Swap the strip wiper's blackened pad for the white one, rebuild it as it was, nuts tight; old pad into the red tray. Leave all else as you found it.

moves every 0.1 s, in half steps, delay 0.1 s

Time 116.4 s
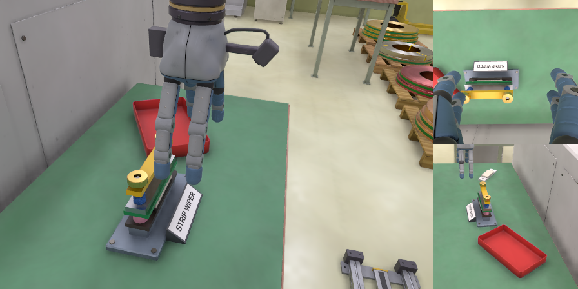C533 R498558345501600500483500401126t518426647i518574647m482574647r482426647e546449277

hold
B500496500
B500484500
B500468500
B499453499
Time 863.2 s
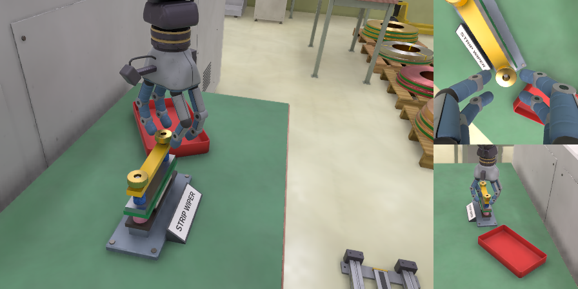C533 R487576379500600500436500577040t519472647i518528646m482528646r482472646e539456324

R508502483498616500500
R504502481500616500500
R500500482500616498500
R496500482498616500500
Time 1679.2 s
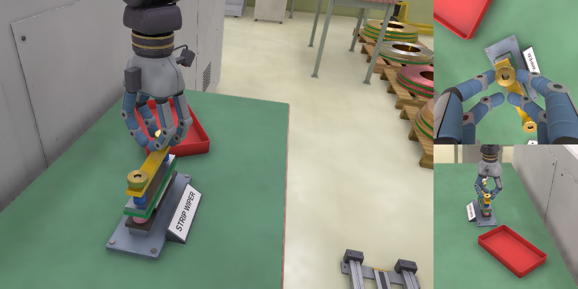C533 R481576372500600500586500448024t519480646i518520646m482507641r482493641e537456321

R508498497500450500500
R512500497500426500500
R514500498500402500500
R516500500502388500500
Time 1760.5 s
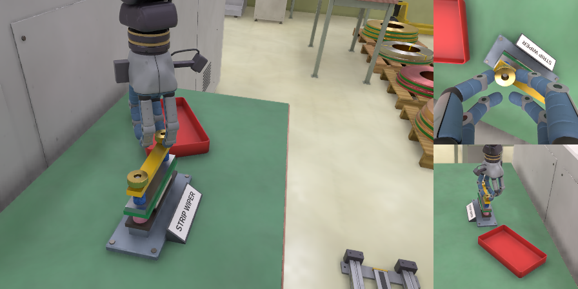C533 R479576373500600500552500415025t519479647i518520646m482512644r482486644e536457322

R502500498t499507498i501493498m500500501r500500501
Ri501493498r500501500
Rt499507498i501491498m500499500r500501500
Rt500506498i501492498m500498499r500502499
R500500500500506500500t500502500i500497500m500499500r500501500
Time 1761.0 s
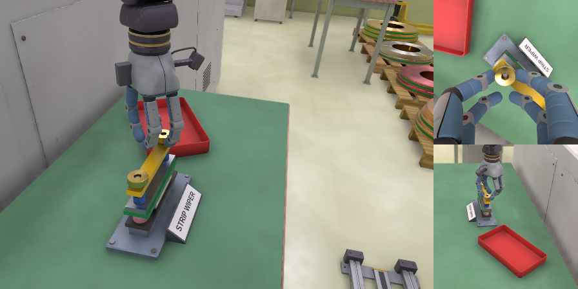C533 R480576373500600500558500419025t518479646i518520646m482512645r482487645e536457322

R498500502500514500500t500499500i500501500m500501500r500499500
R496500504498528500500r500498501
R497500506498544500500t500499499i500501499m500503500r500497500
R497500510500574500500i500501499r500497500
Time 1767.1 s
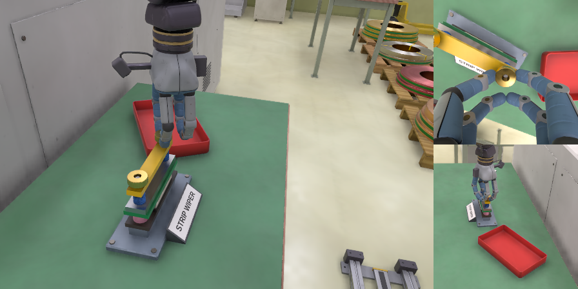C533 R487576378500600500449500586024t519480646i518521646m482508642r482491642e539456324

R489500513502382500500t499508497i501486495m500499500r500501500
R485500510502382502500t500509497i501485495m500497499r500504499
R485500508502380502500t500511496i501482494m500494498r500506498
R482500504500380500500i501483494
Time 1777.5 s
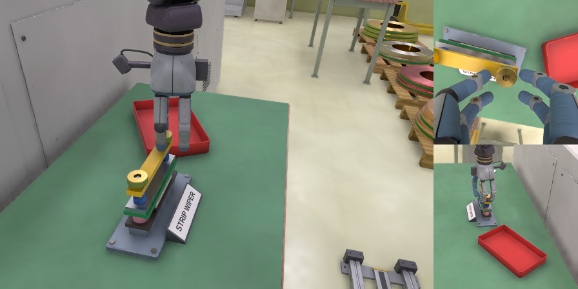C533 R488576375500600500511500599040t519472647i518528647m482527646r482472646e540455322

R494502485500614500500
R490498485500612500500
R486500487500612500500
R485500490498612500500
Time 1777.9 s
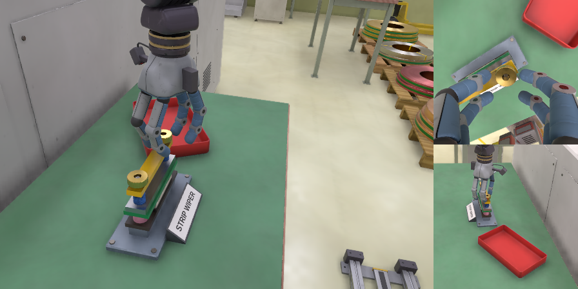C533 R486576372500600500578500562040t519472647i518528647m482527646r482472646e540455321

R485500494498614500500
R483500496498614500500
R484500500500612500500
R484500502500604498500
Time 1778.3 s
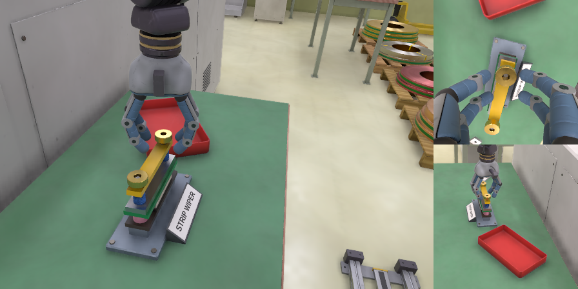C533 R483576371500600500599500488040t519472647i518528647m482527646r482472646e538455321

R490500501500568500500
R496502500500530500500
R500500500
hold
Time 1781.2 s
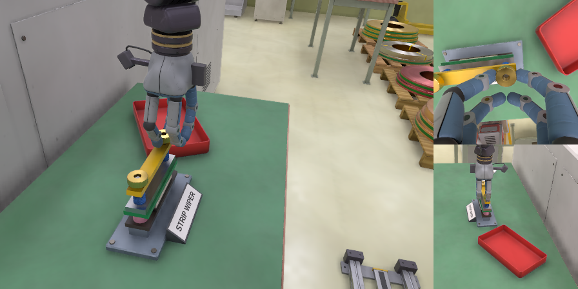C533 R487576375499600500507500600024t520481647i518521647m482508642r482493642e540455323

R498500516502384500500t499506498i501491497m500506502r500494502
R492500515500384500500t499505498i501493498m500507502r500493502
R489500513500384500500i501494498m500506502r500494502
R487500512502386500500t499507498i501491498m500502501r500498501
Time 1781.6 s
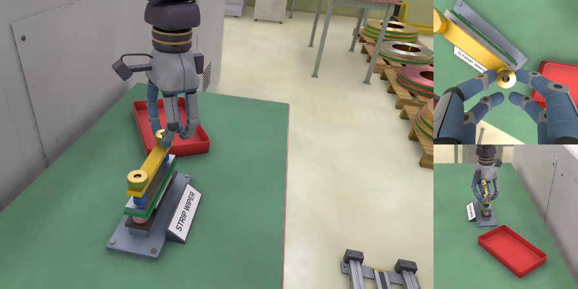C533 R487576378500600500441500581025t519480647i518521647m482513644r482488644e539456324

R485500508502386500500t499510497i501487496m500495499r500504499
R483498508502384500500t499513495i502483494m500490496r500509496
R482500502500384500500i502483494m500492497
R482498500502384502500t499511496i502485495m500497499r500504499
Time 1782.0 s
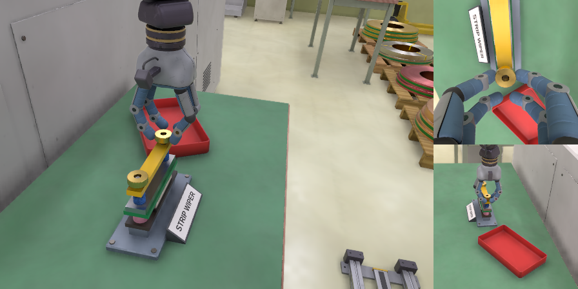C533 R484576380500600500400500504023t519480647i518520646m482509643r482491643e537458326

R482498498502384502500t499510497i502488496m500503501r500498501
R483500494502384500500t499509497i502490497m500504502r500496502
R485500492502386500500t499508498i502492498m500505502r500495502
R486500487500386500500t499507498i502493498m500505502r500495502
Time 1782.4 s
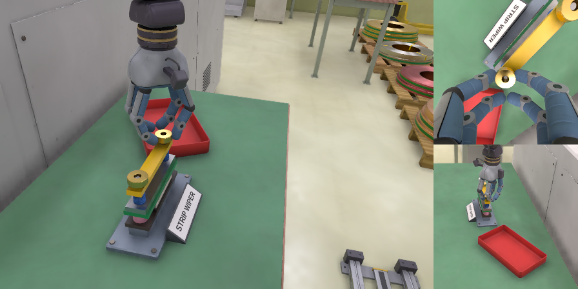C533 R480576379500600500428500431024t519480647i518520646m482510643r482491643e536458325

R490500485500384502500i502492498
R492500483500384502500i502493498m500503501r500497501
R500498480502384500500i503493498
R500500482502388500500i503492498m500501500r500499500
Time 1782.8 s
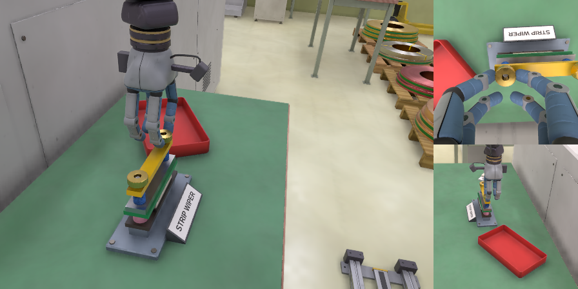C533 R479576376500600500489500401025t519480647i518521647m482514645r482487645e535458324

R502500484500406500500i503492498
R503500488500430500500t499508497i503491497m500499499r500501499
R501500492500462500500i503490497m500498499r500502499
R502500498500486500500t499509497i503490496m500497499r500502499
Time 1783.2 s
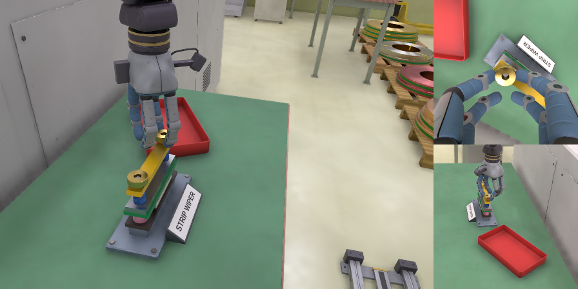C533 R479576373500600500556500417025t518480647i518520647m482515644r482487644e536457322

Rt500511497i503488496m500496499r500504499
Rt500512496i503486495m500495498r500505498
Rt500509497i502490497m500497499r500503499
R500500500500506500500t500503499i501496499m500501500r500499500
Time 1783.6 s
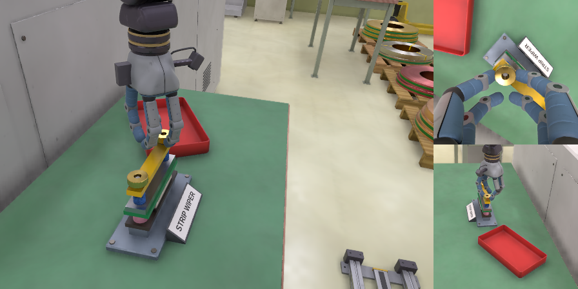C533 R479576373500600500558500418024t519480647i518520646m482510643r482491643e536457322

R500500502500514500500t500499500i500501500m500504501r500496501
R498500504500528500500
R499500506498544500500t500499500i500501500m500504501r500496501
R497500510498572500500i500501500
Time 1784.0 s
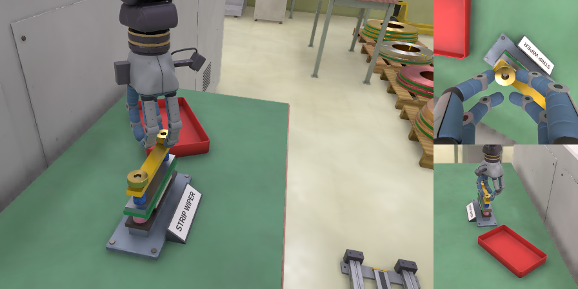C533 R479576374500600500546500411028t519478647i518522647m482513644r482488643e536457323

R498500514500596500500t500497500i500503500m500504501r500496501
R500500516500608500500t500494499i500506500m500509501r500491501
R502500516500612500500t500494499i500506500m500511502r500488502
R506500515498612500500i500504500m500510502r500489502
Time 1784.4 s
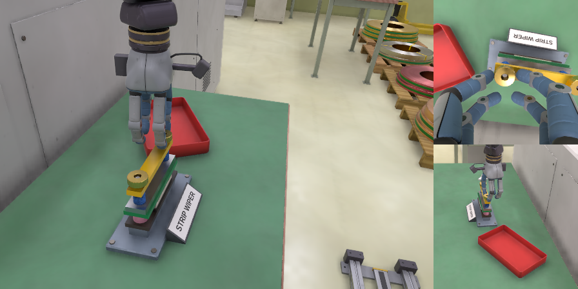C533 R479576376500600500491500400033t519475647i518524647m482517644r482484644e535458324

R508500515498612500500t500499500
R512500513498612500500m500504501r500496501
R513502511498612498500
R515500506500612498500
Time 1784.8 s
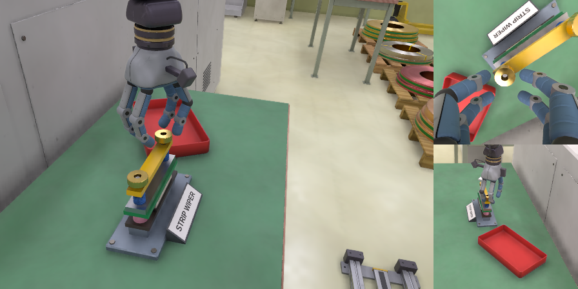C533 R481576379500600500417500444041t519471647i518528647m482527646r482473646e536458326

R517500504500612500500
R518500500500612500500
R518502500498614500500
R516500496498614500500
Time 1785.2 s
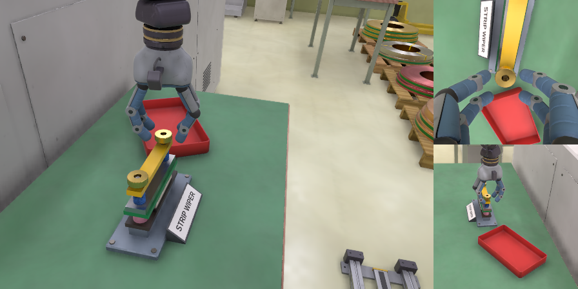C533 R484576380500600500402500519041t519471647i518528647m482528647r482472646e538457325

R513498492500606500500
R507500493500568500500
hold
hold
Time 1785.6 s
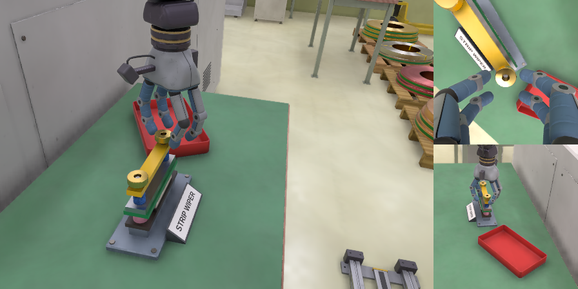C533 R486576379500600500430500571041t519471647i518528647m482528647r482472646e539456325

hold
R500500500500500500500t500502500i500498500m500498500r500501500
Rt500506500i500495500m500495500r500505500
hold
Rt500505500i500495500m500495500r500505500
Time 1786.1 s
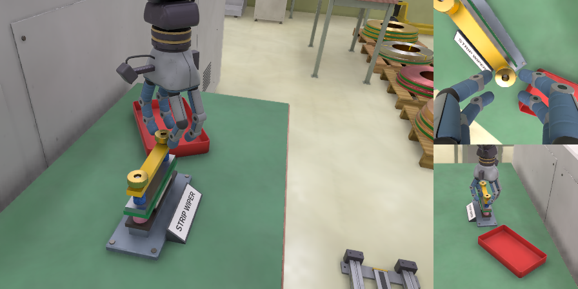C533 R486576379500600500430500571032t519476647i518525647m482524647r482476646e539456325

Rt500505500i500495500m500495500r500505500
Rt500505500i500495500m500495500r500505500
Rt500503499i500496499m500497499r500503499
Rt500506497i500490496m500492497r500508497
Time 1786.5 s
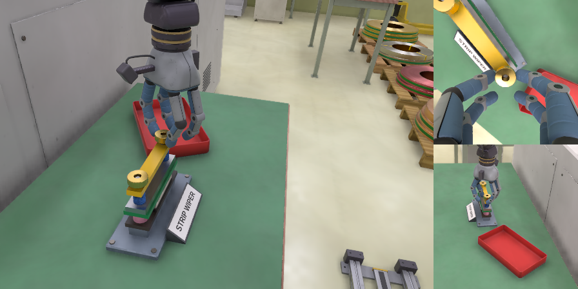C533 R486576379500600500430500571026t519479647i518522647m482519646r482481646e539456325

R500500500t500510496i500484494m500487495r500513495
Rt500511496i500483494m500487495r500513495
R500498500500498500500t500512496i500483494m500490497r500510497
R500498500500490500500t500513496i500482494
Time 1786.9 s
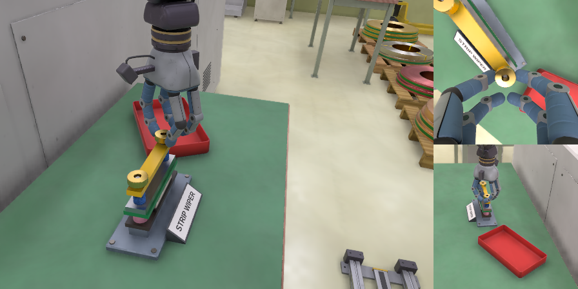C533 R486576379500600500430500571024t519480646i518520646m482507642r482493641e539456325

R498500502500478500500
R495500505500460500500t500512496i500483494r500502499
R493498505500438500500t500510497i500484495m500499500r500501500
R489498505502414500500t499509497i500487496m500502501r500498501
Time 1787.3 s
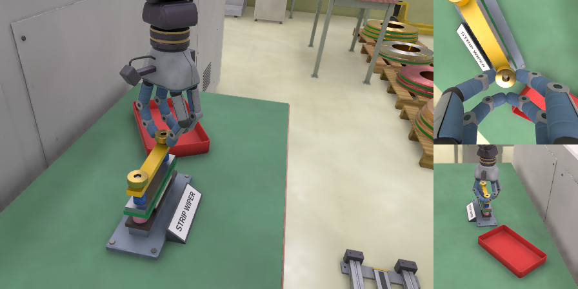C533 R485576379500600500413500550024t519481646i518520646m482507642r482493642e538457325

R485498506502396500500t499507497i500489496m500503501r500497501
R482500502500386500500t499506498i500490497m500504501r500495501
R482500502500384500500i500492498m500505502r500495502
R484500500502382502500t499507498i500492498m500502501r500498501
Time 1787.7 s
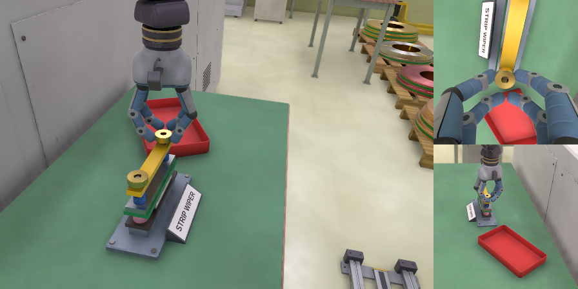C533 R483576380500600500401500487024t519480647i518520646m482510643r482490643e537458325

R483500494502382502500t499509497i501489497m500499500r500501500
R485500490502384500500t499510497i501487496m500496499r500504499
R488500485500384500500m500496498r500504498
R492500483500384500500i501487496
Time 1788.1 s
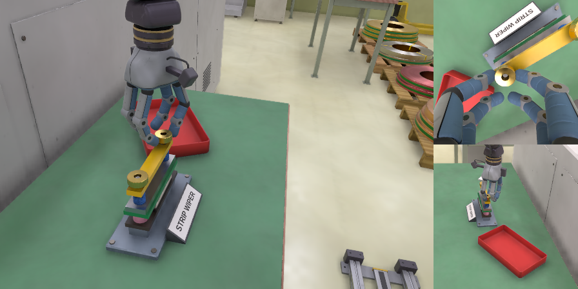C533 R480576378500600500441500419024t519480647i518520647m482509644r482490644e536458325

R492500483500382502500t499509497i501490497m500501500r500499500
R500500482502382500500t499507498i501492498m500504502r500496502
R502500482502386500500i501492498
R502500486500406500500i501492497m500503501r500497501
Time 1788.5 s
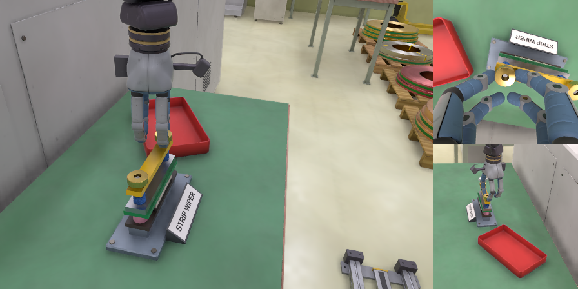C533 R479576375500600501528500404025t519479647i518520647m482511644r482489644e536457323

R503500490500430500500i501492497
R503500494500460500500t500507498i501493498m500501500r500499500
Ri501493498m500501500r500499500
Rt500508498i501492498m500499500r500501500
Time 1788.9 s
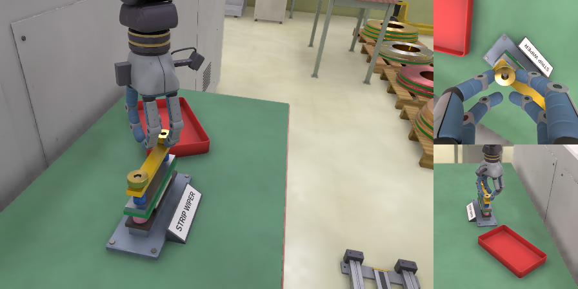C533 R480576373500600500558500419025t519479647i518520647m482512644r482488644e536457322

Rt499508497i501491497m500499499
Rt500507498i501493498
R500500500500506500500t500502499i500498499m500501500r500499500
R498500502500514500500t500499500i500501500
R496500504500528500500m500502501r500498500
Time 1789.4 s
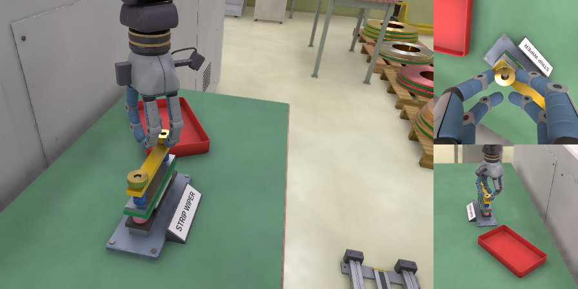C533 R480576373500600500555500416026t519478647i518521647m482512644r482488644e536457322

R497500506500546500500t500499500i500501500m500502501r500498500
R497500510498574500500t500499500i500501500m500502500r500498500
R498500514498598500500t500497500i500503500m500504500r500496500
R500500516500612500500t500494499i500506500m500510501r500491501
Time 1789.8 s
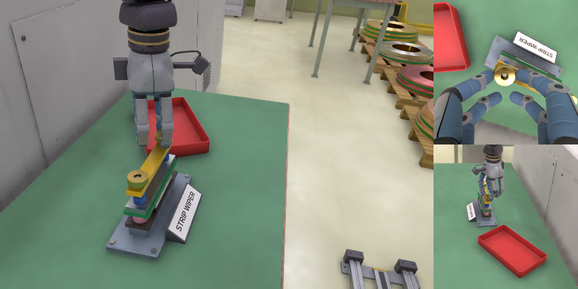C533 R479576375500600500510500400030t519476647i518522647m482514644r482485644e535458324

R502500518500616500500i500506500m500512502r500489502
R506500517498616500500t500497500i500504500m500511502r500490502
R510500515498616500500r500493501
R514500513500616500500r500496501
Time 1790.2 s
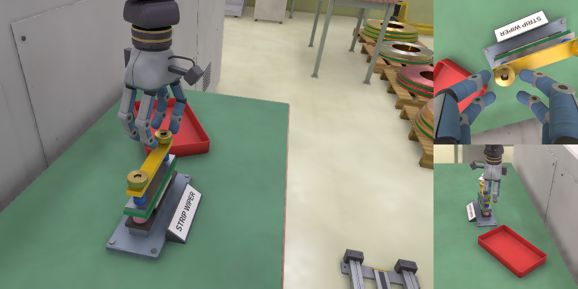C533 R480576379500600500434500424040t519471647i518528647m482526646r482474646e536458325

R515500510500616498500
R517500506498616500500m500501500
R516500502498616500500
R518500500500616500500
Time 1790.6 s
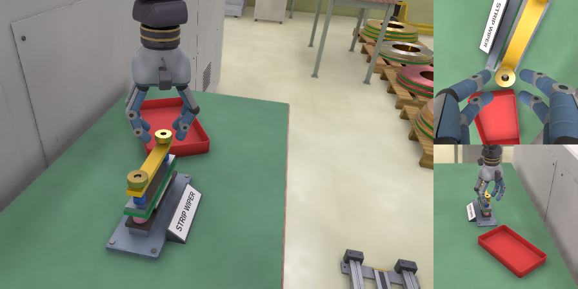C533 R483576380500600500400500496040t519472647i518528647m482527646r482472647e537458326

R516502498500616498500
R515500494498616500500
R513500490498616500500
R513500486500616500500
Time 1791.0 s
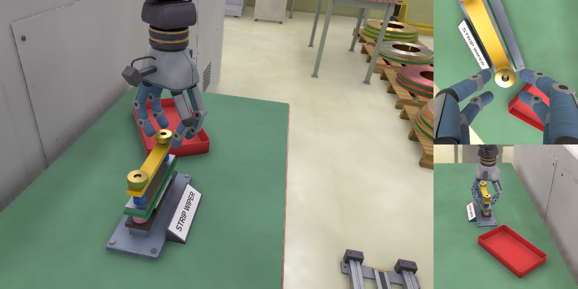C533 R486576379500600500428500570040t519472647i518528647m482528646r482472647e539456325

R508500485500616500500
R506500483498616500500
R502500482498616500500
R498500482498616498500
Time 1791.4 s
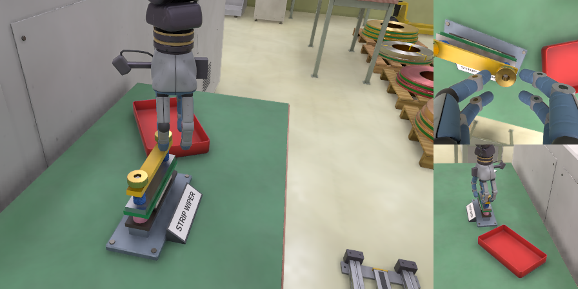C533 R488576376500600500501500600040t519472647i518528647m482528646r482472647e540455323

R496500482500616498500
R492500485500616500500
R490500485500616500500
R487500489498616500500
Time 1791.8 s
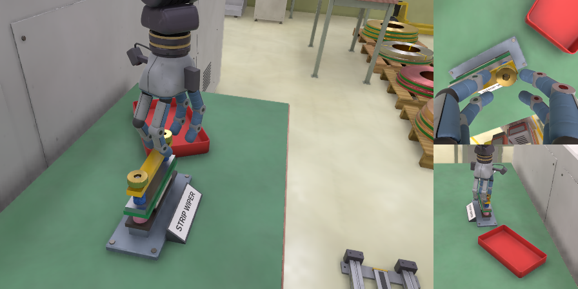C533 R486576372500600500574500568040t519472647i518528647m482528646r482472647e540455321

R483502492498616500500
R483500496500616500500
R482500498500616500500
R482500502498616500500
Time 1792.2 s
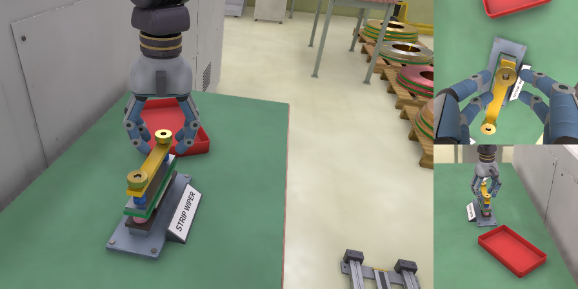C533 R483576371500600500600500493040t519472647i518528647m482528646r482472647e538455321

R484502504498608500500
R491500505500570500500
R496500502500530500500
R500500500
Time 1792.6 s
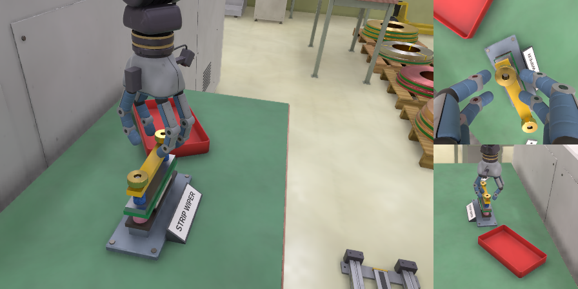C533 R481576372500600500584500445040t519472647i518528647m482528646r482472647e537456321

hold
Rt500503500i500498500m500498500r500502500
Rt500506500i500495500m500495500r500505500
Rr500505500
Rt500506500i500495500m500495500r500505500
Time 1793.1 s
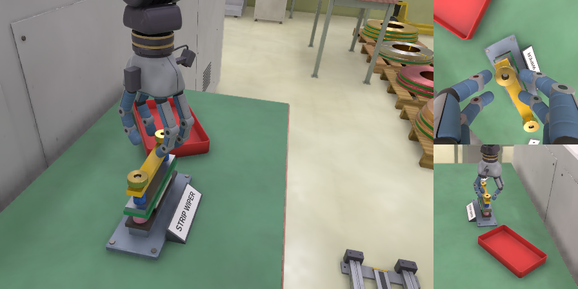C533 R481576372500600500583500444034t519476647i518525647m482525646r482475647e537456322

Rt500505500i500495500m500495500r500505500
Rt500502500i500495500m500495500r500505500
Rt500504499i500496499m500496499r500504499
Rt500508497i500490496m500492497r500509497
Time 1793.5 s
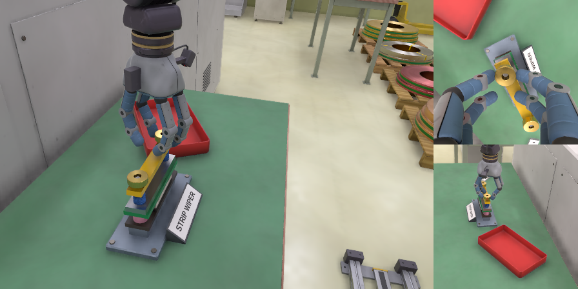C533 R481576372500600500583500445027t519479647i518522647m482519646r482481647e537456322

Rt500513495i500484494m500487495r500514494
Ri500484494m500488495
R500500500500498500500t500514495i500483494m500490496r500510496
R502500500500490500500m500496499r500504499
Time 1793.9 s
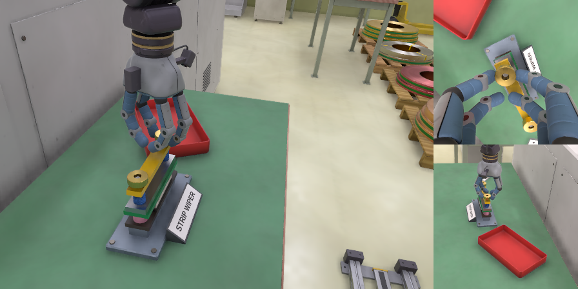C533 R481576372500600500583500445024t519480647i518520646m482508642r482493641e537456322

R504500498500478500500t500513496i500484495m500498500r500502500
R506498497500460500500t500511496i500485495m500500501r500500501
R510498497502440500500t500510497i500487496m500501501r500498501
R514500496502414500500t499508497i500489497m500503501r500497501
